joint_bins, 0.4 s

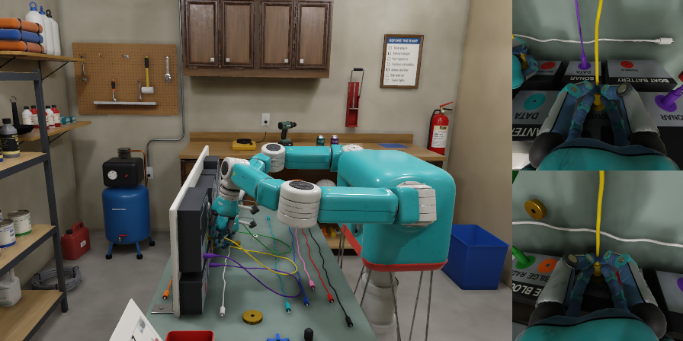R joints 91 24 -90 73 80 -79 24, 551 -84 48, 23 -19 -96, 70 71 3, 10, tips 0 -9 122, 9 0 122, 0 14 123, -15 0 123. L joints 90 35 -70 81 81 -88 20, 552 93 159, 24 0 -97, -69 70 -17, 9, tips 0 7 121, 8 0 122, 0 -15 124, -14 0 124. Torso joints 445. Base. Camera 488 1165 626, -4 -97 -24, -100 4 2

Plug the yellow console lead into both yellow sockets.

131 131 123 137 131 131 135 0 128 128 128 128 128 128 128 128 128 128 128 128 128 128 128 129 128 128 129 0 128 128 128 128 128 128 128 128 128 128 128 128 128 128 128 128
